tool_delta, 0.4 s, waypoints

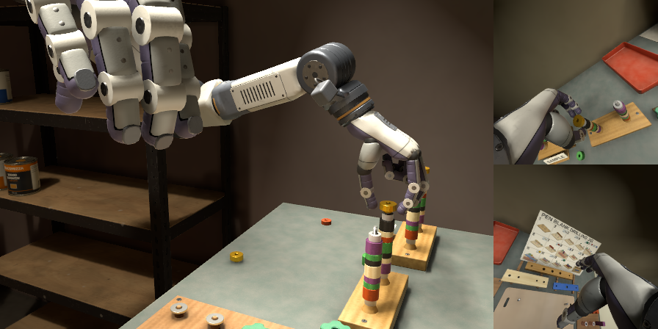R -74 32 258, 0 100 0, 69 0 -72, 96, tips 15 -12 123, 21 106 124, 4 106 125, -13 107 122, -28 104 102. L 212 234 664, 0 100 -1, -93 0 36, 29, tips 15 -25 125, 23 -69 126, 7 -69 125, -10 -41 65, -21 -40 58. Camera 387, 0 25 97, 100 0 0

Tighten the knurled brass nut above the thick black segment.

R500499501500500500500 L501499500500499395501t500500500i500500500m500500500r500500499l500500501
